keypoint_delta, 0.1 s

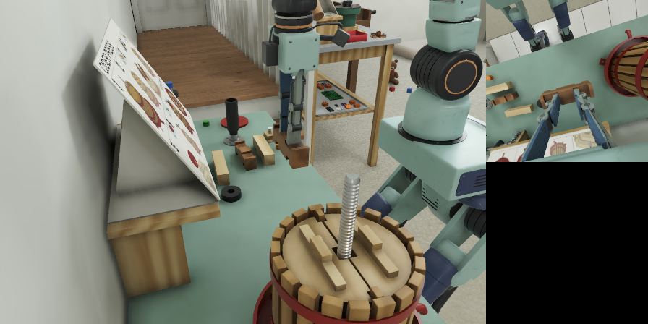R 74 303 646, -2 100 1, 23 2 -97, 32. Base. Camera 1317, -3 50 87, 100 5 0

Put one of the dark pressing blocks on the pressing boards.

R521476446510500467494499529
